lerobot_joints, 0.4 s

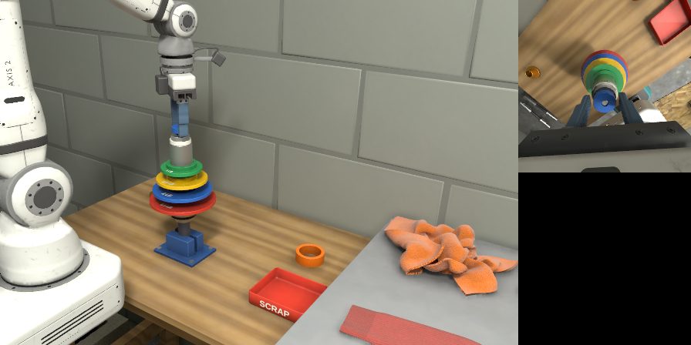R joints 10 -7 125 0 62 -156, 386 -59 311, 0 0 -100, -56 -83 0, 46. Torso joints 402. Camera -396 -773 643, 77 50 -38, 55 -83 2
{"j1.pos": 10.3, "j2.pos": -7.4, "j3.pos": 125.3, "j4.pos": 0.1, "j5.pos": 62.1, "j6.pos": -156.0, "grip.pos": 41, "t1.pos": 402.2}

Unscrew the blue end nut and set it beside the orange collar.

{"j1.pos": 10.3, "j2.pos": -7.5, "j3.pos": 125.2, "j4.pos": 0.0, "j5.pos": 62.1, "j6.pos": -126.8, "grip.pos": 41, "t1.pos": 402.2}
